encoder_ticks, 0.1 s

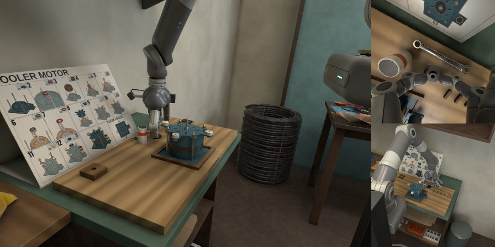R joints -4 64 -23 87 24 43 26, 652 -122 39, 0 0 -100, 30 -95 0, 22, tips 0 -24 158, 30 125 157, 0 22 160, -30 119 162. Torso joints 884. Camera 305 635 379, 28 -90 -34, -95 -32 6
1997,2771,1787,3032,2324,2538,2339,22,0,-24,158,30,125,157,0,22,160,-30,119,162,884

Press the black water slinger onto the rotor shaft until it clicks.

1998,2771,1788,3033,2326,2535,2338,22,0,-24,158,30,125,157,0,21,160,-30,124,157,884
